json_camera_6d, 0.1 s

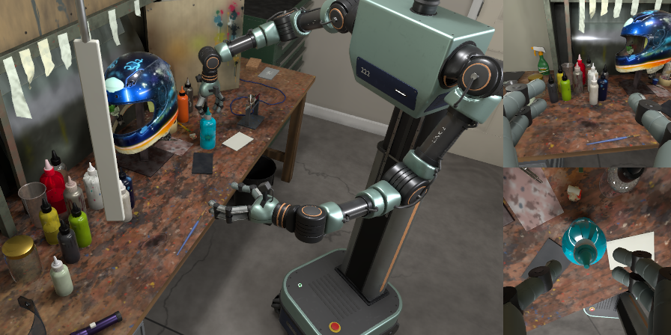R -168 -225 1752, -6 74 67, 72 -43 54, 55, tips 0 -36 145, 12 35 147, -12 35 147. L -67 76 1125, -87 -24 42, 49 -47 73, 90, tips 0 54 146, 12 -52 147, -12 -53 146. Camera 1845, 7 -78 -62
{"right": {"position": [-0.168, -0.225, 1.752], "rotation": [-0.694, -0.513, 0.505, 0.717, -0.434, 0.545], "gripper": 0.055, "thumb": [0.000, -0.036, 0.145], "index": [0.012, 0.035, 0.147], "middle": [-0.012, 0.035, 0.147]}, "left": {"position": [-0.067, 0.076, 1.125], "rotation": [-0.022, -0.848, -0.530, 0.487, -0.472, 0.735], "gripper": 0.090, "thumb": [0.000, 0.054, 0.146], "index": [0.012, -0.052, 0.147], "middle": [-0.012, -0.053, 0.146]}}

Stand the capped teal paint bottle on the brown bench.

{"right": {"position": [-0.165, -0.252, 1.731], "rotation": [-0.695, -0.505, 0.511, 0.718, -0.454, 0.528], "gripper": 0.056, "thumb": [0.000, -0.037, 0.146], "index": [0.012, 0.036, 0.147], "middle": [-0.012, 0.036, 0.147]}, "left": {"position": [-0.067, 0.076, 1.125], "rotation": [-0.021, -0.847, -0.531, 0.487, -0.472, 0.735], "gripper": 0.090, "thumb": [0.000, 0.054, 0.146], "index": [0.012, -0.053, 0.147], "middle": [-0.012, -0.053, 0.146]}}
